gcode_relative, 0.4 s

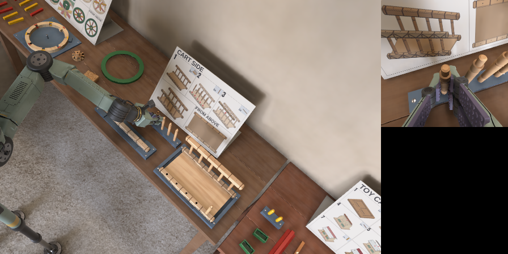R 755 -332 56, 65 -32 -69, -43 -90 1, 10. Base. Camera 128 -698 1213, 50 17 -85, 56 -81 17

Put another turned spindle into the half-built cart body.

G91 G1 X-14.5 Y6.8 Z31.1 A0.0 B0.0 C0.0 S0.0
